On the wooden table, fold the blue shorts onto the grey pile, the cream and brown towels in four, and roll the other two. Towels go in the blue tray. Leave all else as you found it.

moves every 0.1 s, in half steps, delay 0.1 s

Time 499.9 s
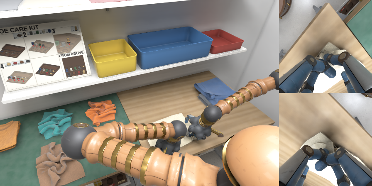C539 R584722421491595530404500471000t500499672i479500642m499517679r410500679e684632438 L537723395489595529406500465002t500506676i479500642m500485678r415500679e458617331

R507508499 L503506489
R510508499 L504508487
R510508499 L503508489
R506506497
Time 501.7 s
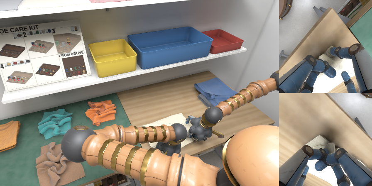C539 R585725421491595530404500471000t500499672i479500642m499517679r410500679e685633437 L537725393489595529406500465033t500533678i479500642m500481678r415500679e458619330

hold
hold
Rt500491500m501503500
hold
Rt500491500
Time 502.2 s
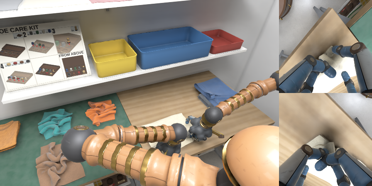C539 R585725421491595530404500471001t500496671i479500642m499517678r410500679e685633437 L537725393489595529406500465037t500537679i479500642m500481678r415500679e458619330

Rt500488502
Rt500486503
Rt500485504
Rt500483504
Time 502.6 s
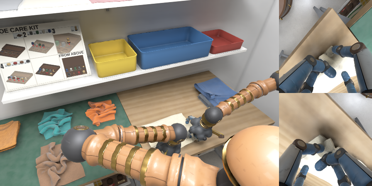C539 R585725421491595530404500471019t500480674i479500642m499519679r410500679e685633437 L537725393489595529406500465037t500537679i479500642m500481678r415500679e458619330

Rt500482504
Rt500485503
hold
hold
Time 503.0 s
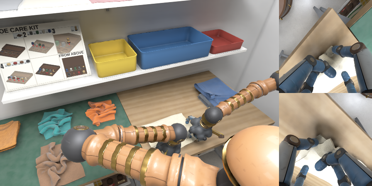C539 R585725421491595530404500471040t500460679i479500642m499519679r410500679e685633437 L537725393489595529406500465037t500537679i479500642m500481678r415500679e458619330

hold
R506480500 L497480497
R513462502 L493460496
R516454502e517470506 L492454494
